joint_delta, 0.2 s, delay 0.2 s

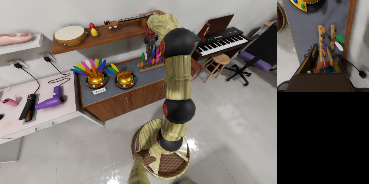R joints 10 23 17 68 -2 62 -105, 741 -138 252, 17 -7 -98, 98 10 16, 30. Torso joints 33. Base. Camera 43 171 809, 49 -15 -86, -29 -96 0

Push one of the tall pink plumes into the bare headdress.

R590573480429562515386500 B500500500
